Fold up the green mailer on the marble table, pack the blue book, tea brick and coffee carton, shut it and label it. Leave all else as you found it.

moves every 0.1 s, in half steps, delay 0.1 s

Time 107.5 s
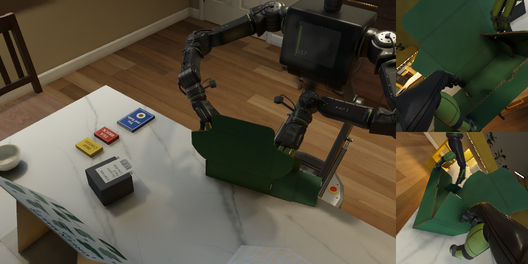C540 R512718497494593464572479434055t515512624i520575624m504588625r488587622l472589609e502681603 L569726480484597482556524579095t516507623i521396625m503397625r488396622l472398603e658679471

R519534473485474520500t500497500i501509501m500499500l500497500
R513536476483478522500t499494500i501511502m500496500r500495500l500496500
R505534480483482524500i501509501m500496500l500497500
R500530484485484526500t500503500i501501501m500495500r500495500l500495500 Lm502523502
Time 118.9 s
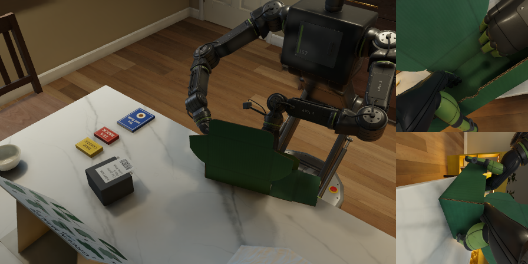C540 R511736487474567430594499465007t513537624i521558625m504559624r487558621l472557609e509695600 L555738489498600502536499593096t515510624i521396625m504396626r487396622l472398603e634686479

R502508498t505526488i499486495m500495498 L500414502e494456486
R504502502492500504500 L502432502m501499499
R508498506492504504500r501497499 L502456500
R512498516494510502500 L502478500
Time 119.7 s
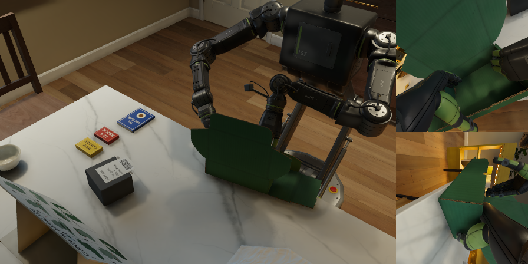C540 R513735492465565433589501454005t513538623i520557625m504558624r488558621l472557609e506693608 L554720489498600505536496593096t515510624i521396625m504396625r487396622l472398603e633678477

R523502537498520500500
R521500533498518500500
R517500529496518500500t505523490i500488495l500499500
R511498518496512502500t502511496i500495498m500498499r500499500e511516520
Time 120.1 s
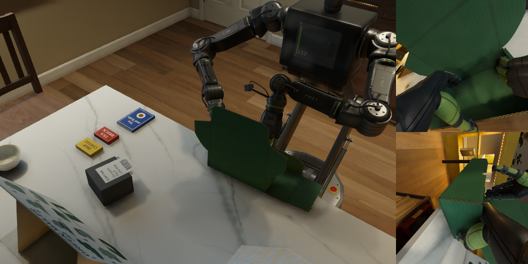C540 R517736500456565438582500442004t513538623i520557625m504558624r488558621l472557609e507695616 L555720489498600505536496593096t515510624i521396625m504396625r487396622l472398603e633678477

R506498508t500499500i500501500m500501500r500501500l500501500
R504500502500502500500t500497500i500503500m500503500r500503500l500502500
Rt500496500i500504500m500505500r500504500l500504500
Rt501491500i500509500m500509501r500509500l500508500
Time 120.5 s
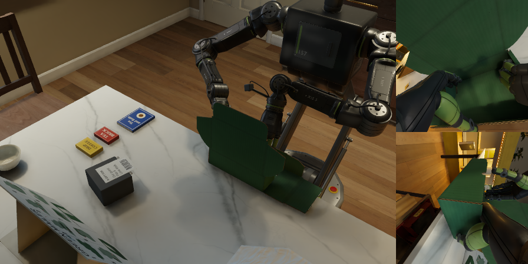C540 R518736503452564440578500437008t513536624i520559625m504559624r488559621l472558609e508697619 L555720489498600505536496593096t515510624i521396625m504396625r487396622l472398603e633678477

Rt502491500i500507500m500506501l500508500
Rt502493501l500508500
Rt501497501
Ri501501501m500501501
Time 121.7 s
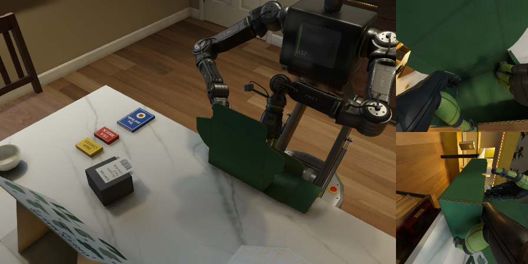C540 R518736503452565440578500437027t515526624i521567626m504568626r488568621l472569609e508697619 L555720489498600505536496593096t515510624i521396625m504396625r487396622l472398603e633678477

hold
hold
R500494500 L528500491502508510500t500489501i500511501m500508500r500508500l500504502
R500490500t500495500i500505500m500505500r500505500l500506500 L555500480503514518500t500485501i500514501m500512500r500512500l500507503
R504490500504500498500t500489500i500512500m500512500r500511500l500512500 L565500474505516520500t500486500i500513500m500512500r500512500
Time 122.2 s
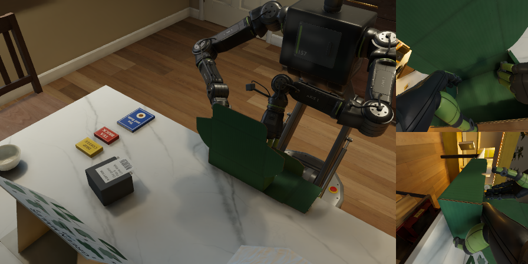C540 R518735503452565440578500437027t515526624i521567626m504568626r488568621l472569609e508697619 L556720489495600505538497592094t515508624i521399625m504398625r488397622l472398604e637678475

R506490500510500494500r500511500 L563500476507516522500t500489500i500510500m500512500r500512500l501505503
R504494500516500488500 L563502476507516522500t500488500i500511500m500512500r500512500l501514503e620500492
R504498500522500485500 L563502476505516520500t500492500i500510500m500512500r500512500e620492500
R506500500527500483500 L561500476505514520500t500494500i500504500m500505500r500505500e620488508
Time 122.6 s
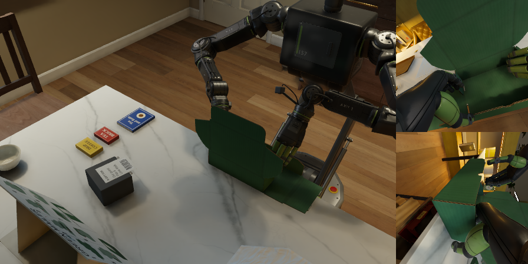C540 R518734503456571445578501437048t515516624i521579626m504579626r488579622l472581609e507695616 L570720483480597511549500587061t515491624i521415626m504414625r488413622l472408608e663680471

R506500500529500481500 L561500478505514522500t500497500i500503500m500505500r500504500l500505500
R506498500529500481500 L561502478505516522500t500495500i500503500m500501500
R506498500527500483500 L561502478505516520500t500499500i500502500m500502500
R504500500527500483500 L559504482505514518500t500494499i500504499m500502499r500501500
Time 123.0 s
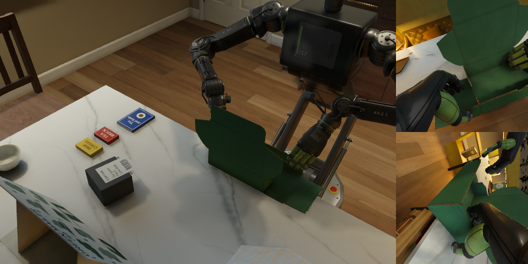C540 R520735503467586462578503438050t515515624i521579626m504579626r488579621l472581609e505691609 L583721478467593517559506581047t515484625i521422626m504421625r488420622l473419609e689676475

R504502500527500481500 L556504490505514518500t500501500i501500500m500501500
R504502500527500481500 L554510508504510514500
R504502500527500483500 L549516526502506510500i500498500
R504506500520500489500 L541522539t500502500
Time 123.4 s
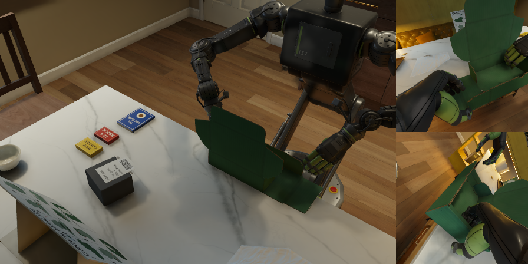C540 R522736504480596481579504439050t515515624i521579626m504579626r488579621l472581609e505689600 L595722476457587524565512575044t515482624i521423625m504422625r488421622l473420609e707670483

R506512500512500492500 L533526547502502502500
R504514500506500496500 L515524544
R502512500 L497522536
R500512502 L479522527
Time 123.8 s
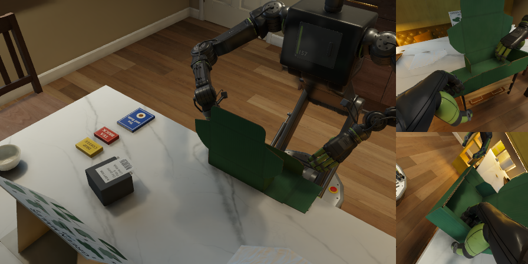C540 R523738504487599491579505439049t515515624i521578626m504579626r488579621l472581609e507689594 L602728485455586525566513574047t515484624i521422625m504422625r488421622l473420609e713670488

R500512502 L471520519
Ri500503500 L480512511
Ri500504500
Ri500505500
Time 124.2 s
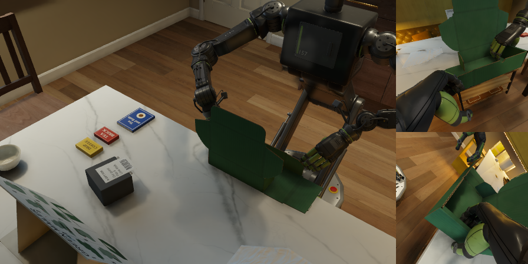C540 R524738503488599491580504440048t515515624i521576625m504579626r488579621l472581609e507689594 L598732490455586526566512574047t515484624i521422625m504422625r488421622l473420609e709676486

hold
Ri501506501
R498516504
R498522504i501507501
R498526504
R498528504i501508502
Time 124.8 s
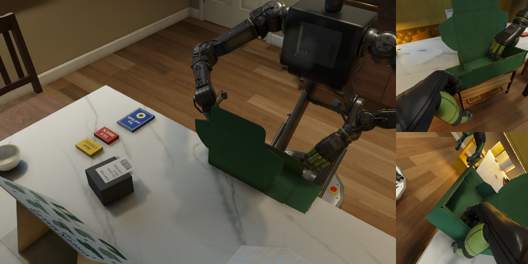C540 R524738503488599490580503440048t515515624i521576625m504579626r488579621l472581609e507689594 L598732490455586525566512574047t515484624i521422625m504422625r488421622l473420609e709676486

R498530504i501509502
Ri501510502
Ri501512502
hold
Ri501513501
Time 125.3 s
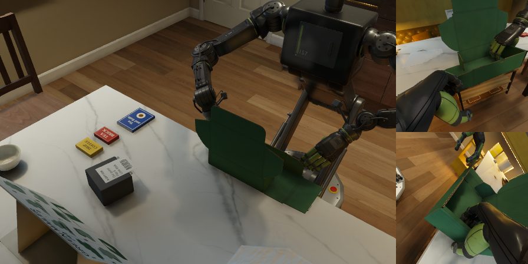C540 R524738503489599489580502440048t515515624i521575625m504579626r488579621l472581609e507690594 L598732490455586525566513574047t515484624i521422625m504422625r488421622l473420609e709676486

Ri501514501 L498500498
R498532504i501515501 L496500494
R498532504i501515501 L481500477500498498500
R498534504i501516501 L463500461498496496500t500501500i500499500m500499500r500499500l500499500
Ri501517501 L453500459e457510475
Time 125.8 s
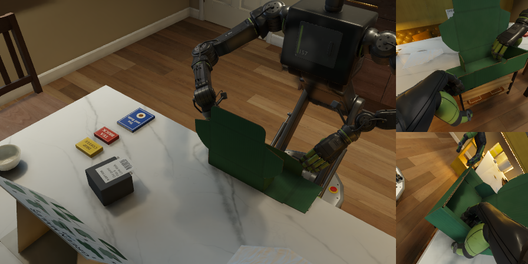C540 R524738503489599489580502439048t515515624i521576625m504579626r488579621l472581609e507690594 L595732487456586525565512575047t515484624i521422625m504423625r488421622l473420609e707676485

L451500464496498496500t500503500i500497500m499496500r500497500l500497500
Ri501518501 L447500480494498492500m499495500
L442500496494500490500t500501500m500498500r500499500l500499500
Ri501519500 L446498508496500488500
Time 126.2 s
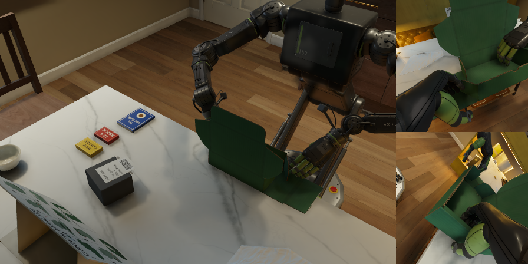C540 R524738503489599489580502440048t515515624i521576625m504579626r488579621l472581609e507690594 L585732481459589521565512575051t515487624i521421625m504419625r488419622l473417609e697680480

Ri501519500 L451496517500498488500t500497500i501501500m500504500r500503500l500503500
Ri501520500 L459496519504498488500t500494500i500502500m500501500r500503500
Ri501520500 L467496519506500490500t501488499i500506500m500502500r500505500l500505500
Ri501520500 L478498515504500494500t501479496i500511499m500505499r500504500
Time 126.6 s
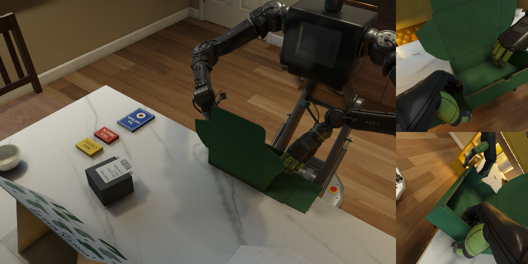C540 R523738503490599489580502440049t515515624i521577625m504579626r488579621l472581609e507690595 L575731485467592522565505576046t515483624i521423625m504421625r488421622l473420609e683684476

Ri501521500 L486500510502500496500t501479495i500512498m500507498r500506500l500505500
L492500510502498496500t501481495i500512498m500508499r500505500l500505500
Ri501521500 L490498508t503486496i500507498m500504499
Ri501522500 L488498508500498498500t505486496i500506499m500503500
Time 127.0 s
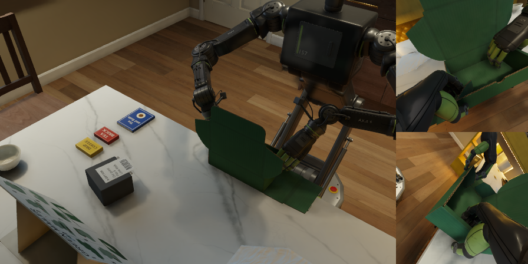C540 R523738503489599489580502440049t515515624i521577625m504579626r488579621l472581609e507690595 L573731488471593524565501576021t513467622i520434624m504428624r488428622l473426609e677685475

L488498508500498498500t505488496
L490498506502498498500t505487496
Ri502522499 L492498504502496496500t504483494i500509498m500507499r500504500l500503500
Ri502522499 L492498504500496496500r500507500l500507500
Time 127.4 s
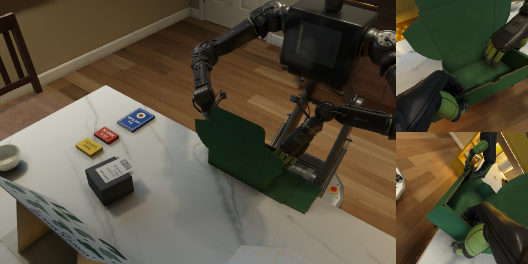C540 R523738503489599489580502440049t515515624i521578625m504579626r488579621l472581609e507690595 L572731490472593524563499577013t515463621i520438623m504430624r488429622l473427609e674686475

L492496504500496498500t504484494i500509498m500507499r500508500l500507500
Ri502522499 L492496504500496498500t504486495i500508498m500505500r500506500l500506500
L492498506500498498500t505485495i500510498m500504500r500505500l500504500
Ri502523499 L492498506500498498500i500510497m500503500l500504500
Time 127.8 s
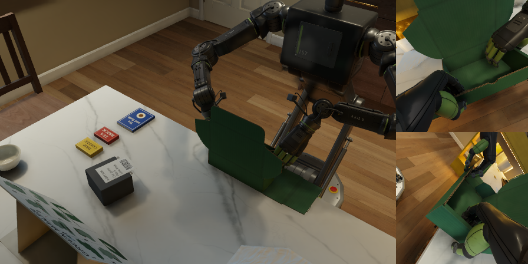C540 R523738503489599489580502439049t515515624i521578625m504579626r488579621l472581609e507690595 L572731491474594523560497580004t514459620i520441623m504439623r488437622l472435609e671686474

L492498506t504489496i500509498l500502500
Lt501496499i500503499m500499500r500499500l500499500
Lt500502500i500499500m500498500r500497500l500496500
Lt500504500i500497499m500495500r500494500l500494500
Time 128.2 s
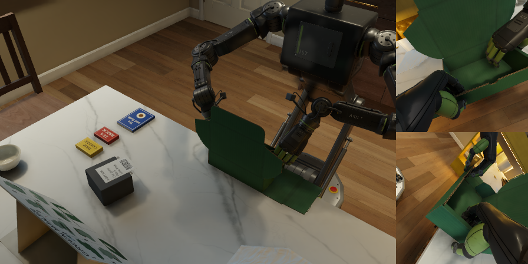C540 R523738503489599489580502439049t515515624i521578625m504579626r488579621l472581609e507690595 L571730492475594522559497581004t513459621i520440624m504440623r488439622l472437609e670686474

Lt501505500i500496499m500494500r500493500l500493500
R504532502 Lt501523502i500481500m500486501r500481500l500485500
Lt501534504i500470502m500473502r500475500l500478500
Lt501542503i500451496m500465503r500471501l499470495
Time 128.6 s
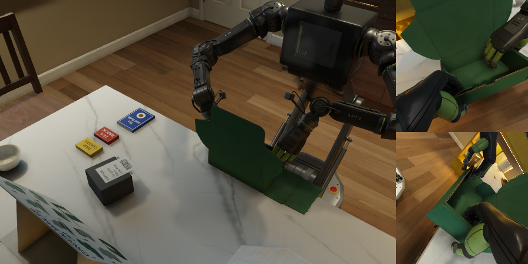C540 R523738504490599489580501439050t515515624i521580625m504579626r488579621l472581609e507690595 L570730493475594522560497580028t514472622i521428624m504429624r488425622l472424609e669687474

Lt501530500i500458492r500478500l500478494
Lt501517498i500485497m500482499r500486499l501489495
Ri502521500 Lt501509498i501504502r500490499l500494497
Li501510505m500496499
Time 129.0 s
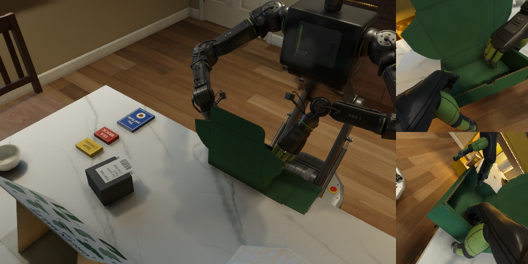C540 R523738503490599489580502439050t515515624i521580625m504579626r488579621l472581609e507690595 L570730493475594522560497580096t515508624i521385620m504396626r487398622l472399604e670687474

Ri501520500 Li500508503
Li500506502
hold
Ri502521498
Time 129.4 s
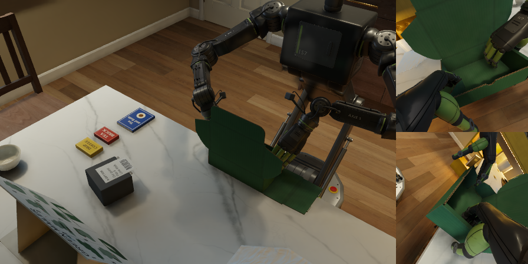C540 R523738504490599489580502439050t515515624i521579626m504579626r488579621l472581609e507690595 L571730493475594522560497580096t515512623i521395624m504394625r487393622l472396603e670687474

hold
hold
L500498498i500499500
L500486494i500498500e500484494
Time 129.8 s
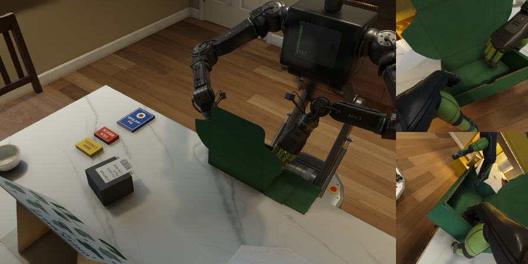C540 R523738503490599489580502439050t515515624i521579625m504579626r488579621l472581609e507690595 L571730492475594522560497580096t515512623i521396625m504394625r487393622l472396603e670687474

L502472492
L502466490
L504466490
L510472486498500502500
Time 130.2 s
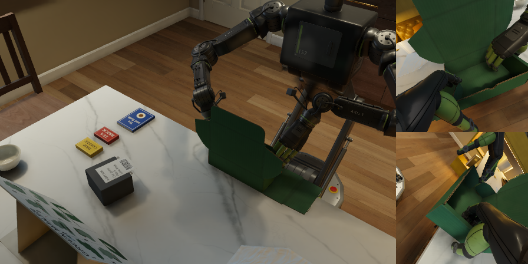C540 R523738503490599489580502439050t515515624i521579625m504579626r488579621l472581609e507690595 L571724491475594522560497580096t515512623i521396625m504394625r487393622l472396603e670683473

L521482481492498504500i500499500r500503500l500501501
L537496471486496506500t500495502i500502501m500502501
Ri501520500 L553510462478492507500t500498501i500501500m500503500
L567522454472490509500t500495501i500503501m500502500
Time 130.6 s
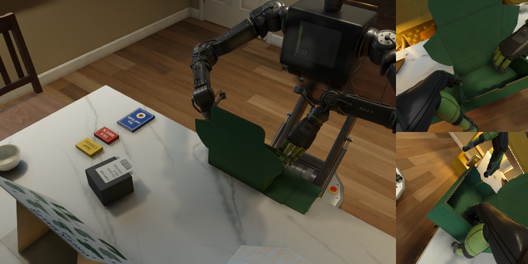C540 R523738503490599489580502439050t515515624i521579625m504579626r488579621l472581609e507690595 L577721486471595514558506581096t515510624i521397625m504394626r488396622l472397603e676681473

L573528452468490511500t500501500i500498500
L571532454466490513500t500501500e581500530
L563534462466490513500
L553534472466490513500
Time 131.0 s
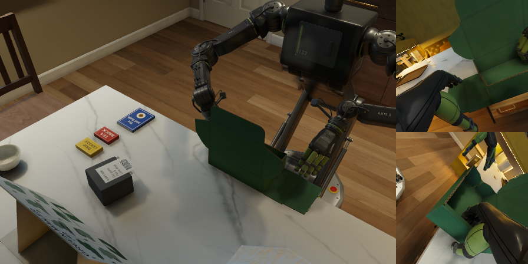C540 R523738503490599489580502439049t515515624i521579626m504579626r488579621l472581609e507690595 L593728476463592487550531581096t515510624i521398626m504396625r487396622l472397603e694681479

L545534481466490513500
L536538491466490511500
L526540501466490511500
Ri502521499 L518540511466490513500
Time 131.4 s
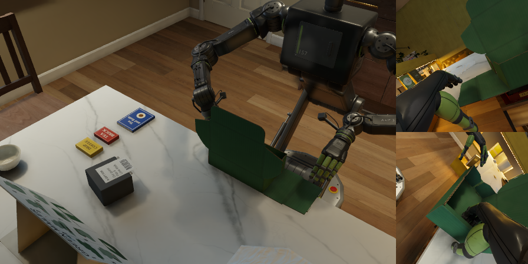C540 R523738504489599489580502439050t515515624i521579626m504579626r488579621l472581609e507690595 L602735472458582461541555573096t515510624i521398626m504396625r487396622l472397603e702686485

L514540514464490513500e479558521
L512542516464490513500e473560523
L511544518466490513500e471560527
L511544518466490511500
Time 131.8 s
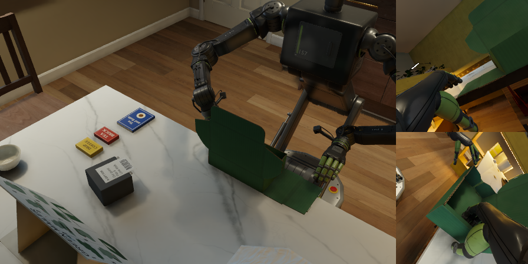C540 R523738504489599489580502439050t515515624i521579626m504579626r488579621l472581609e507690595 L605744475454564438530577557096t515510624i521398626m504396625r487396622l472397603e698698490

L509544518468490511500
L506548512472490511500
Ri503521499 L502552506476492509500
Ri503521498 L494558494486496504500
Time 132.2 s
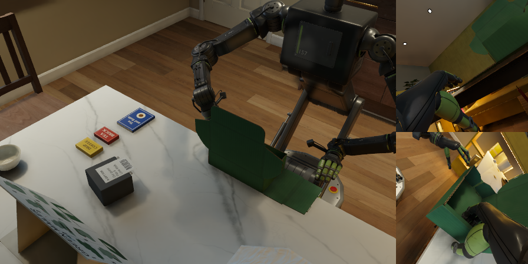C540 R523738504489599489580502439050t515515624i521579626m504579626r488579621l472581609e507690595 L607753478455543422519590539096t515510624i521398626m504396625r487396622l472397603e691711498

L490560486496498500500
L492538488
L496512494
hold
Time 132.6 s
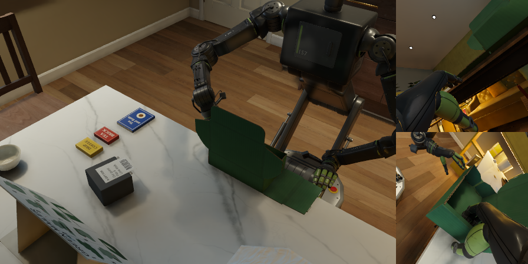C540 R523738503489599489579502439050t515515624i521580624m504579626r488579621l472581609e507690595 L606763477455539419517592535096t515510624i521398626m504396625r487396622l472397603e685718503

Ri502519500
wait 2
L498502496
L498504494
Ri502518501
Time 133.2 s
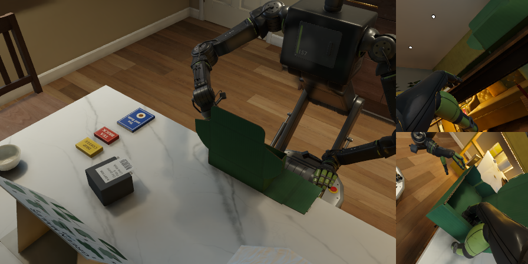C540 R523738503489599489579502439050t515515624i521580624m504579626r488579621l472581609e507690595 L606763477455539419518592535096t515510624i521398626m504396625r487396622l472397603e685718503

hold
Ri501517501
hold
L494500492
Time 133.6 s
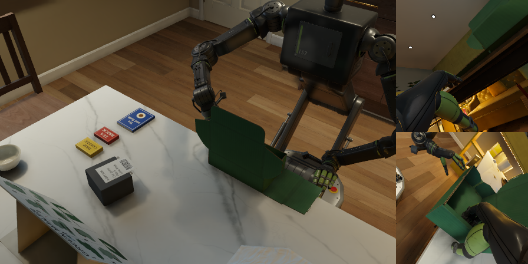C540 R523738503489599489579502439049t515515624i521579626m504579626r488579621l472581609e507690595 L606763476455539419518592535096t515510624i521398626m504396625r487396622l472397603e685718503

L483500473500502500500
L473496461e483492481
L475488463502504500500
L485474474504506498500t500499500i500499500m500501500r500501500l500501500
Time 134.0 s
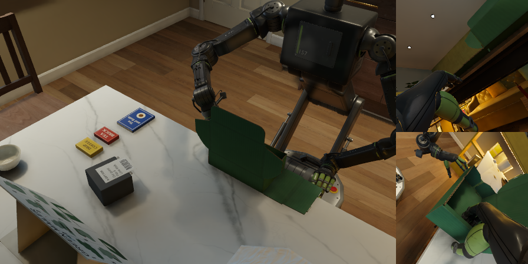C540 R523738503489599489580502439049t515515624i521578626m504579626r488579621l472581609e507690595 L602762471454539420518592535096t515510624i521398626m504396625r487396622l472397603e683717501

Ri502519500 L498454484508510496500
L506440492510514494500t500497501r500502500l500501501
Ri502519499 L504434500512514492500t500492502i500502501m500501500
L498434506514512492500t500488502i500505501m500502500r500503500l501502501
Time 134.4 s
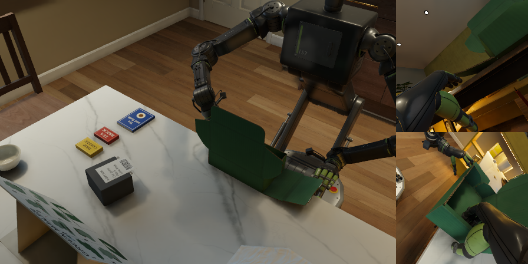C540 R523738503489599489580502439049t515515624i521578626m504579626r488579621l472581609e507690595 L602751469450545427524589539095t515508624i521397625m504398625r488397622l472398604e689709495

L492434510514512490500t500483502i500508502m500504500e531448473
L488436512514512490500t500484501i500508501m500504500r500503500l500502501
Ri503520500 L484440514516512488500t500482500i500507501m500505500l500501501
L477444517514512488500t500491500i500502500r500503500l500502501
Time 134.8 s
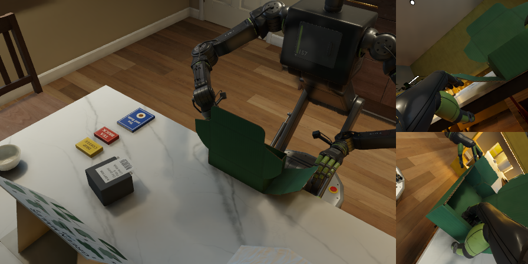C540 R523738503489599489579502439049t515515624i521579625m504579626r488579621l472581609e507690595 L600738472447557437534582546068t515489627i521410628m504403626r488400622l472400605e696698489

L469448523514512488500t500495499i500500499m500503500r500502500
L463454527514512488500t500505499i500495498m500501500r500503500l500502501
L461458529512512488500t500506499i500494498
L459464529512512488500t500518498i501489496r500503500l500502501e471490481
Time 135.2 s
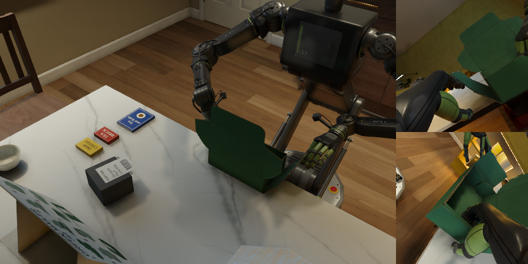C540 R523738503489599489579502439050t515515624i521579625m504579626r488579621l472581609e507690595 L593727479448568449545573551058t515484626i520416629m504406626r488403622l472402606e697693486

Ri502520499 L453474531510514490500t500515499e461496479
L459484525510514488500t500511499i501490494l500502501
L484492502512514484500i501493495
L513494472515516482500t500499500i501498499r500502500l500502501
